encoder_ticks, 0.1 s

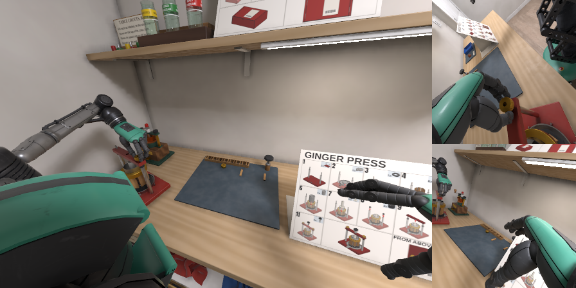R joints 65 65 -61 131 106 -29 -3, 376 1 271, -4 64 -77, 49 68 54, 96, tips 15 -12 123, 21 106 124, 4 106 125, -13 107 122, -28 104 102. L joints 97 115 -82 74 123 -106 -97, 199 634 225, 1 2 -100, -43 90 1, 23, tips 14 -28 124, 24 -67 126, 6 -65 125, -9 -42 57, -22 -42 51. Torso joints 295. Base. Head 46 26. Camera 99 66 527, 59 64 -48, 71 -70 -5
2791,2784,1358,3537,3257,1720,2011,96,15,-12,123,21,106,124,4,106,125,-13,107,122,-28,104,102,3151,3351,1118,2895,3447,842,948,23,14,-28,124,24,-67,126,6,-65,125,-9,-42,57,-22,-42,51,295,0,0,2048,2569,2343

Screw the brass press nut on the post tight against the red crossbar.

2791,2785,1358,3539,3257,1720,2012,96,15,-12,123,21,106,124,4,106,125,-13,107,122,-28,104,102,3148,3361,1119,2903,3454,857,984,25,14,-27,124,24,-68,126,6,-67,125,-9,-41,56,-21,-42,51,295,0,0,2048,2567,2342
